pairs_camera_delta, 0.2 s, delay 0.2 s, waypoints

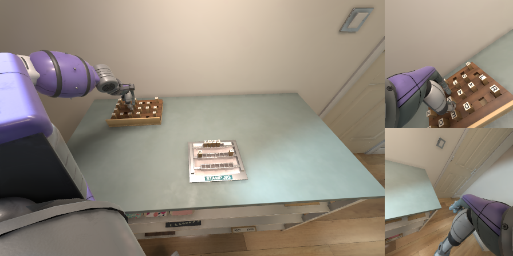R 435 159 139, 0 68 74, 72 -51 47, 96, tips 15 -12 123, 21 106 124, 4 106 125, -13 107 122. L -284 -107 713, 0 68 73, 6 73 -68, 10, tips 15 -29 124, 15 -65 126, 7 -43 74, -10 -40 66. Base. Head 46 47. Camera 527, 0 -68 -74

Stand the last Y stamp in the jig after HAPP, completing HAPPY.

R: position x=+0 y=+0 z=+0 rotation rx=-0.1 ry=+0.1 rz=+0.0 | L: position x=-14 y=-2 z=+9 rotation rx=+0.3 ry=-0.3 rz=+0.2 grip=-1 thumb thumb_x=+0 thumb_y=+0 thumb_z=+0 index index_x=+0 index_y=+1 index_z=+0 middle middle_x=+0 middle_y=-1 middle_z=+0 ring ring_x=+0 ring_y=+0 ring_z=-1 | base forward=+0 left=+0 turn_left=+0.0 | head pan=-0.1 tilt=+0.0
